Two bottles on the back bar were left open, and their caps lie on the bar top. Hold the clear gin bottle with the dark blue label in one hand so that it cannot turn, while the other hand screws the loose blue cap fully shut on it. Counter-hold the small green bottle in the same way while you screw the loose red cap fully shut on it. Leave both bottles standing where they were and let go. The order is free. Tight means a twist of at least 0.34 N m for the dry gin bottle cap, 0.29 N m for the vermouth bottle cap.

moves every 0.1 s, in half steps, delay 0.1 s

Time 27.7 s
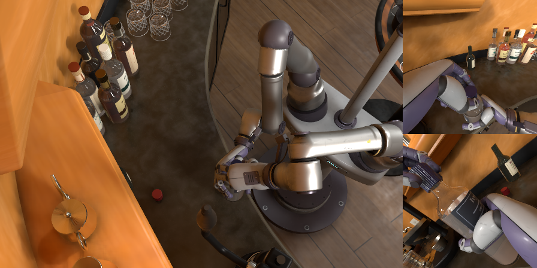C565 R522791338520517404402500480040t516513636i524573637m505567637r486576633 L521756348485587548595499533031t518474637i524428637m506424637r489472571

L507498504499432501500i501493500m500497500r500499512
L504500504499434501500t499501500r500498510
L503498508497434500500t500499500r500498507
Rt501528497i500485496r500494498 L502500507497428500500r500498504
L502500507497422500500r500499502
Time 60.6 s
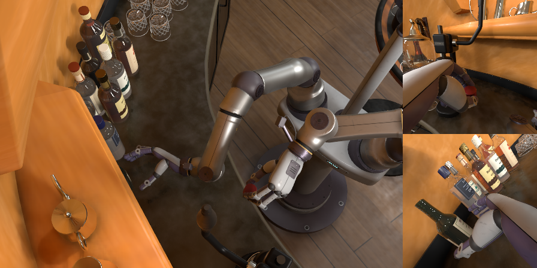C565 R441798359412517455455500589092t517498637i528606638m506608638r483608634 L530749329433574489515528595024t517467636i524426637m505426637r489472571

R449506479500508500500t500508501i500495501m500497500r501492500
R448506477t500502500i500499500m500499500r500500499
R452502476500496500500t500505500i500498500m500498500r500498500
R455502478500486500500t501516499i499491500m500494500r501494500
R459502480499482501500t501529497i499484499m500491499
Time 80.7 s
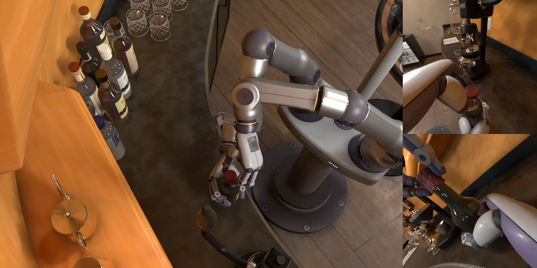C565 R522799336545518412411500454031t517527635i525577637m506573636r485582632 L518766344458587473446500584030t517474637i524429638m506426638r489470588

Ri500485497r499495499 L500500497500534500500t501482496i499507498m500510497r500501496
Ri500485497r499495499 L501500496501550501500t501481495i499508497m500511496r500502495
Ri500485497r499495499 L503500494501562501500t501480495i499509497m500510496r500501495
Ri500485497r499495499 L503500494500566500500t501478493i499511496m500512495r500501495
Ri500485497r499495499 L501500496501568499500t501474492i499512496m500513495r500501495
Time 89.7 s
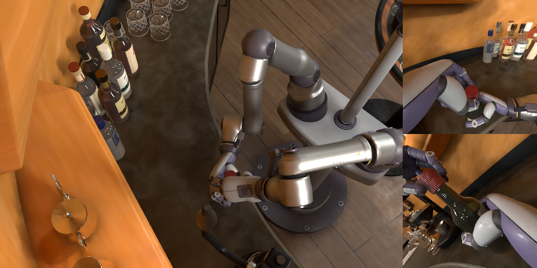C565 R522799336545518412411500454031t516527635i525577637m505572636r485582633 L518767343484586548594499533038t518477636i525423637m506421637r489472575

Ri501486497r498495499 L506500503497434500500t499501500r500498510
Ri501486498r498495499 L504500504497440500500t499499500i500499500r500498508
Ri501486498r498495499 L503500505497444500500i500499500r500498506
Ri501486498r498495499 L502500507497444500500
Ri501485497r498496499 L502498507499440501500
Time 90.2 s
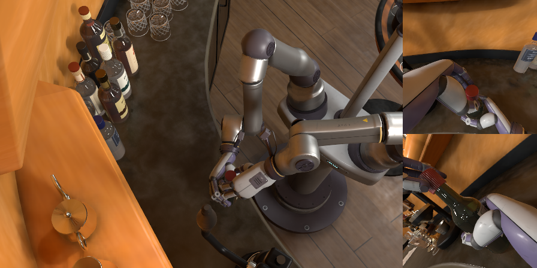C565 R522799336545517412411500454031t516527635i525578637m505572636r485582632 L518767344460587529557499582040t517477637i525420638m505420637r489469587

Ri501485497r498496499 L500500506499434501500r500500501
Ri501485497r498495499 L500500506499428501500
Ri501485497r498495499 L500500506497428500500
Ri501485497r498496500 L500498506497436500500
Ri501485497r498496500 L500500506499454499500
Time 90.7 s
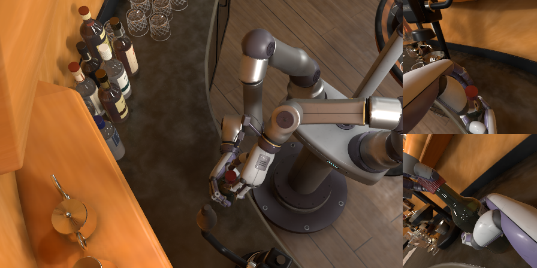C565 R522799336545517412411500454031t516527635i525577637m506572636r485582632 L518767344450586502504500600040t517477637i525420638m505420637r489470588

Ri501485497r498495499 L500502503500476500500
Ri501485497r498495499
Ri501485497r498495499
Ri501486497r498495499
Ri501486497r498495499 Lt500496500i500504500m500503500
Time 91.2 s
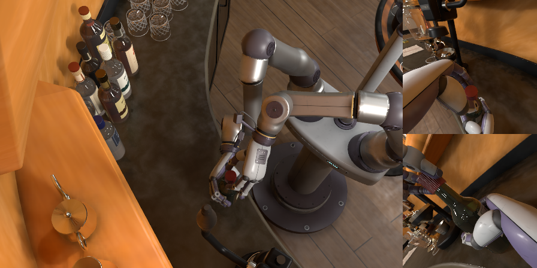C565 R522799336545517412411500455031t516527635i525577637m506572636r485582632 L518767344450586496493500600040t517477637i525420638m506420637r489470588

Ri501486497r498496499 Li500505500m500504500
Ri501486498r498496499 L499500499501502499500t500496500i500505500m500504501
Ri501486498r498495499 Lt500496500i500505500m500504501
Ri501486497r498495499 L500500500500502500500i500505500m500504500
Ri501485497r498496500 Lt500502500i500505500m500505500
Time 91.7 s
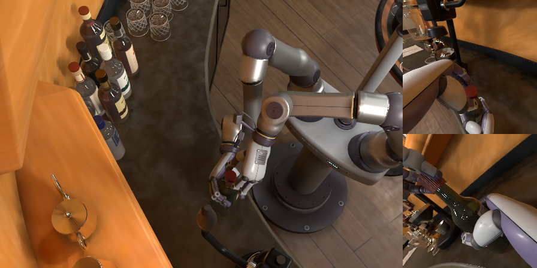C565 R522799336545517412411500454031t516527635i525578637m506572636r485582632 L518767344450587497494500600029t517473637i524428638m505426638r489470588

Ri501485497r498496500 L500500500500504500500t500502500i500505500m500501500
Ri501486497r498495499 Lt501490498i500504499m500504498r500500499
Ri501486497r498495499 L500500500500508500500t502476494i499510496m500511495r500501495
Ri501486497r498495499 L499502499500518500500t503465488i499516494m500516493
Ri501486498r498495499 L500500497500528500500i499518494m500517493r500501495
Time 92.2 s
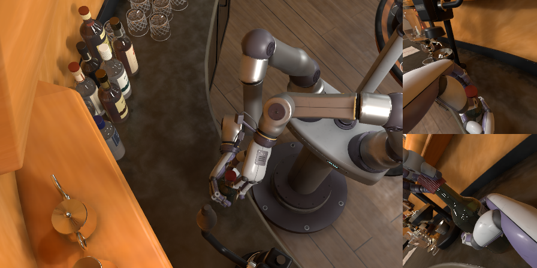C565 R522799336545517412411500455031t516527635i525577637m506572636r485582632 L518767344450587501503500600025t517471636i524430637m506429637r489470584

Ri501486498r498495499 L498500496500538500500t502467488i499518494m500517493r500501495
Ri501486498r498496499 L500500494500544500500r500501495
Ri501485497r498496499 L500500494500546500500r500501495
Ri501484497r498495499 L498500496501548501500t502466487r500501495
Ri501484497r498496499 L498502496503548500500r500501495
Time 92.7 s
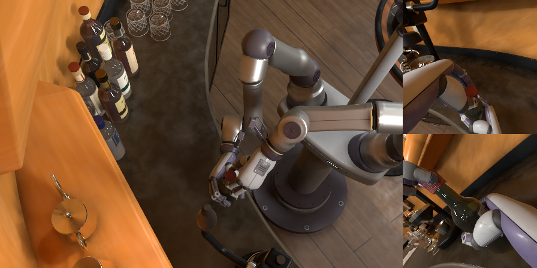C565 R522799336545517412411500455031t516527635i525578637m506572636r485582632 L518767344455587521542500591024t518471637i524431638m505430637r489472577

Ri501485497r498496500 L498502496501548499500r500500495
Ri501485497r498496500 L497502497500548500500
Ri501485497r498496500 L497502497501546501500t501466487r500500497
Ri501485497r498495499 L497502497501548499500
Ri501485497r498495499 L497500497500546500500
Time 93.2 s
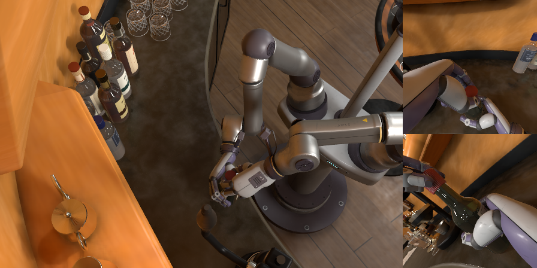C565 R522799336544518412411500455031t517527635i525577637m505572636r485582633 L518767344468587538576500565023t521471637i524431638m505431637r489472571

Ri501485497r498495499 L497500500500538500500t497465487m500513495
Ri501486497r498496499 L499500501501528501500
Ri501486497r498496499 L499498501503516500500
Ri501487497r498496499 Lt494465486i499516494
Ri501488498r498496500 L500500500
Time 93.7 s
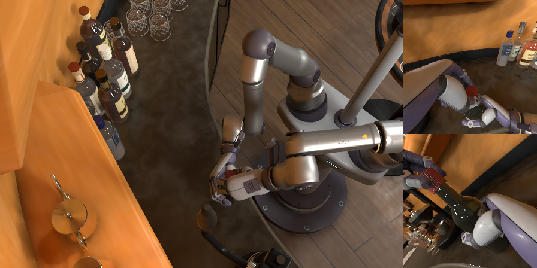C565 R522799336544517412411500455028t517528635i525575636m506571636r485581632 L517767344476587544588500548023t522471637i524432637m505431636r489472571

Ri501489498r498497500 L501500499500502500500
Ri501489498r498497500
Ri501488498r498496500 Lt493465486m500512495
Ri501488498r498496499 L500500500501504499500
Ri501489498r498496499 L500500500501512499500
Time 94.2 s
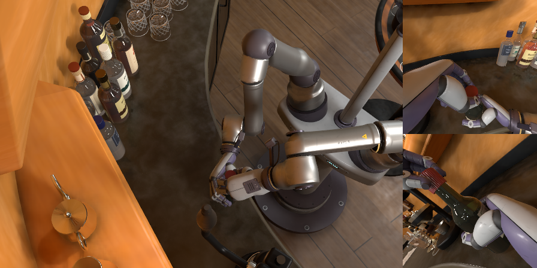C565 R522799336544518412411500455028t517528635i525575636m505571636r486581632 L517767344476587544588500547023t521471637i524432637m506431636r489472571

Ri501489498r498496499 L499500499500522500500
Ri501489498r498497500 L499500499501530499500t492465486
Ri501489498r498497500 L497500500501534499500
Ri501490499r498497500 L496500499503536500500
R499500501i501490499r498496499 L497500500503536500500t490465486
